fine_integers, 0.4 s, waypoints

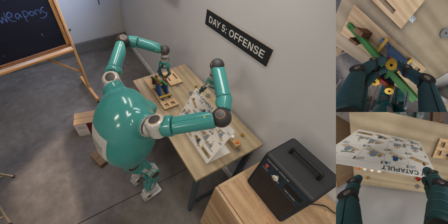R 453 -239 339, 0 0 -100, 0 100 0, 126, tips 0 -75 146, 12 74 147, -12 74 147. L 490 265 178, -4 2 -100, 43 -90 -4, 18, tips 0 18 145, 12 -17 146, -12 -16 146. Base. Camera -309 -760 1204, 42 51 -75, 77 -64 -1
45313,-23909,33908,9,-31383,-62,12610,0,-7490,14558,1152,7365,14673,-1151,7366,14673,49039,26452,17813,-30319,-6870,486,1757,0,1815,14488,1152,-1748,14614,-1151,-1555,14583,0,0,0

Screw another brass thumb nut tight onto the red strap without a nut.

45315,-23907,33866,10,-31382,-60,12610,0,-7487,14560,1151,7360,14675,-1151,7360,14675,48777,26454,17809,-30269,7689,233,305,0,1305,14262,1152,-1148,14438,-1151,-1241,14486,-6,6,1
